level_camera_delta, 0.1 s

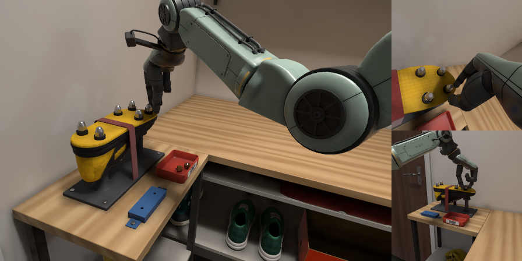R -96 212 653, 0 100 0, -36 0 93, 10, tips 20 35 149, 21 76 150, 8 53 90, -13 48 80. Camera 386, 3 39 92, 100 -9 0

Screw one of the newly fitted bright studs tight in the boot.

R497500499500496500501t500499500i500500500m500500500r500500499
